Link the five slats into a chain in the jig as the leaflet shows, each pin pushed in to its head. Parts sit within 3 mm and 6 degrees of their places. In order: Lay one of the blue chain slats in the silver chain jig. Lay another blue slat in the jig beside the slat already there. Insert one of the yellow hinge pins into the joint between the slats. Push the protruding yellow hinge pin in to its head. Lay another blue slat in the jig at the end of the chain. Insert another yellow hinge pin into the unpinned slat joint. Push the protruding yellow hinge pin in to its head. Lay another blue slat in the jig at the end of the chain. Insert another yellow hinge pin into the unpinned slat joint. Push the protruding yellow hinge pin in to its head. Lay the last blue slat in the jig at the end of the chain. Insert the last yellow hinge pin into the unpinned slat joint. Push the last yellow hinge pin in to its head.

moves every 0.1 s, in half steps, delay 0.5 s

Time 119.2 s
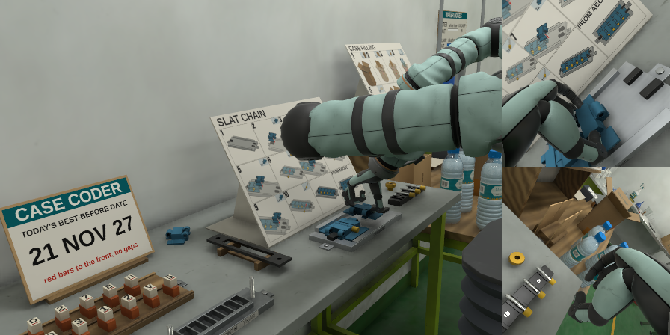C515 R606568529500600500566500575011t515523590i514556592m505536562e652500540 L557593488500600499575500434024t514486591i513436591m505462552e520533423

L496506498
L496502500
L496502498
L496502496
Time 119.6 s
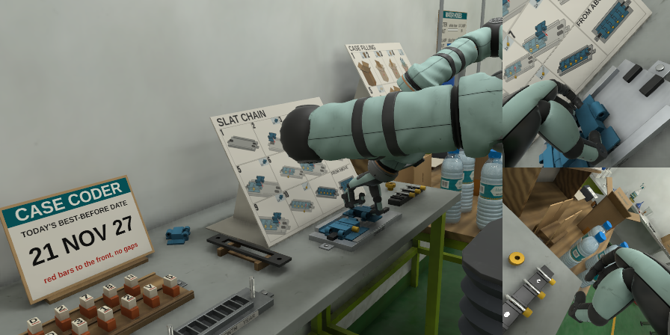C515 R606568529500600500566500575011t515523590i514556592m505536562e652500540 L556594487500600500574500433024t514486591i513436591m505462552e520534422

L496502496
L498500494
L500498494
L500498492
